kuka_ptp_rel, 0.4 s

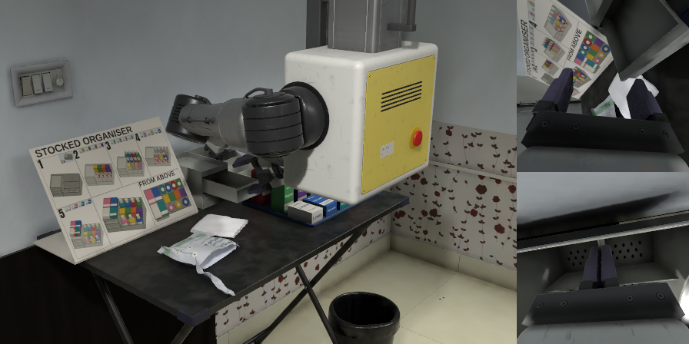R joints 68 31 -81 54 61 -50 30, 742 -299 816, 50 0 -87, 1 -100 0, 2. L joints 81 -14 -119 99 29 -115 59, 427 -114 890, 89 24 -38, -29 -35 -89, 78. Torso joints 312. Base. Camera -679 1087 1467, 63 -71 -33, -75 -66 -1

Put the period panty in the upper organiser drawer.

R: GRIP(3.7)
L: PTP_REL {A1 0.48, A2 3.65, A3 7.33, A4 0.89, A5 9.48, A6 0.37, A7 7.79}
